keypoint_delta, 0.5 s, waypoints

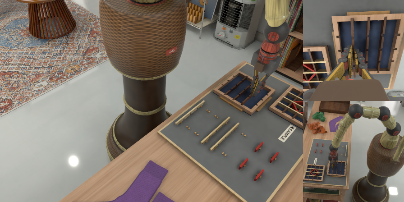R 428 785 833, 0 100 0, -70 0 72, 5. Base. Camera 843, 0 71 70, 100 0 0

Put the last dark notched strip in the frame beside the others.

R498508501497500502504500495 B500501500
